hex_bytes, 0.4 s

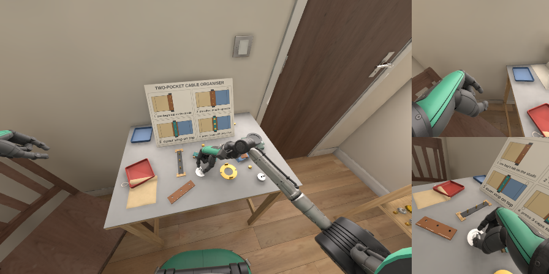R -14 516 321, -36 89 -28, -68 -5 73, 9, tips 15 29 124, 15 64 126, 6 43 74, -10 40 66, -21 39 60. L -509 344 270, 36 89 28, 56 3 -83, 11, tips 15 -28 125, 15 -65 126, 7 -44 74, -10 -40 66, -21 -39 59. Base. Camera 543, 1 71 70, 100 -1 0

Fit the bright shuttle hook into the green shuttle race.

7FC80380B8068047F8EF08008258008037CC800800800800800800800800800800800800800800800800E23800800800800800800800800800800800800800800800800800800
